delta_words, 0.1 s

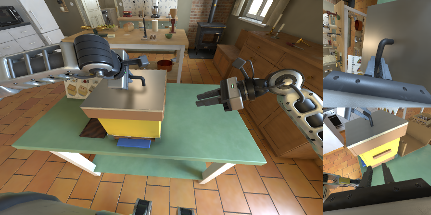R 143 268 297, -79 55 27, 32 -1 95, 28. L -129 227 385, 4 68 74, -5 74 -68, 14. Base. Head 9 46. Camera 514, 0 72 69, 100 0 0

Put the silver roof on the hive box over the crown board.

R near 1 L right 1 down 14 near 2 tipaway 0 close 14 B500500500 E499500
